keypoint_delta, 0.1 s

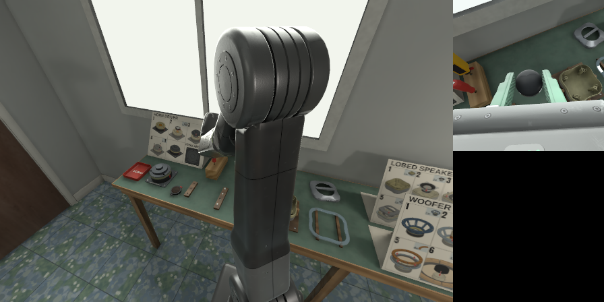R 70 418 621, 48 68 56, 76 -1 -64, 41. Base. Camera 758, 0 59 81, 100 0 0

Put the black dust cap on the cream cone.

R500500500507500494492500506 B503449500
